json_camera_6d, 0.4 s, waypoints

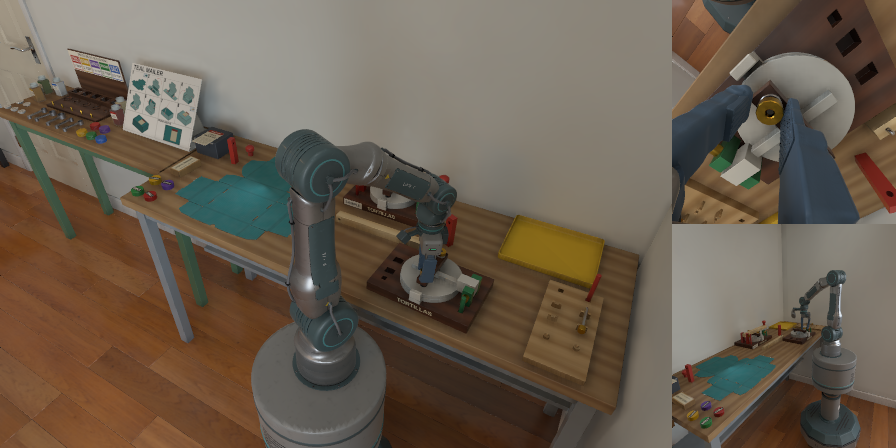R 238 116 1266, 2 75 66, 3 -66 75, 33. Base. Camera 987, -2 -78 -62
{"arm": {"position": [0.238, 0.116, 1.266], "rotation": [-0.999, 0.000, 0.038, 0.028, -0.660, 0.751], "gripper": 0.033}, "base": [0.000, 0.000, 0.000]}

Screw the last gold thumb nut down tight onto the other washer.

{"arm": {"position": [0.225, 0.120, 1.262], "rotation": [-0.615, 0.501, -0.609, -0.789, -0.405, 0.463], "gripper": 0.033}, "base": [0.000, 0.000, 0.000]}
